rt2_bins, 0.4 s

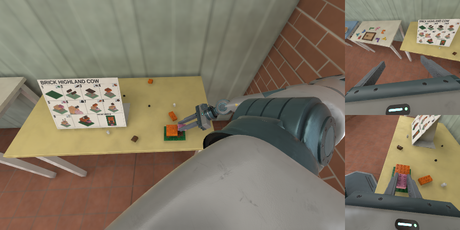R 372 -364 83, 51 57 -64, 75 -66 0, 30. L 462 397 594, 68 -3 -73, -24 -95 -18, 128. Base. Head -43 55. Camera 105 -49 779, 42 -39 -82, -68 -73 0

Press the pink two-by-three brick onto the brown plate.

0 129 129 116 128 128 128 255 128 128 128 128 128 128 0 128 128 128 128 128
